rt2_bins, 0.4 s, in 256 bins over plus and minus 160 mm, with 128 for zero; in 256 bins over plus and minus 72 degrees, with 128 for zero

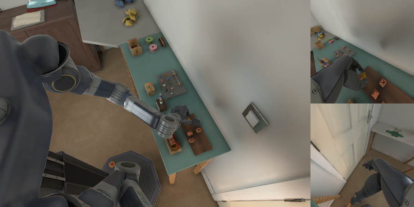R 346 -328 239, 41 27 -87, 19 -96 -20, 96, tips 15 -12 123, 21 106 124, 4 106 125, -13 107 122, -28 104 102. L 493 75 79, 37 -13 -92, -43 -90 -4, 8, tips 15 -29 124, 16 -61 125, 7 -44 66, -10 -40 59, -21 -39 53. Base. Camera 281 -225 855, 10 49 -86, 94 -32 -8

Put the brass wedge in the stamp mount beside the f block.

0 128 128 128 128 128 128 0 128 128 128 128 128 128 128 128 128 128 128 128 128 128 128 89 95 130 135 124 75 255 128 128 128 128 128 128 128 128 126 128 128 127 128 127 126 128 128 128
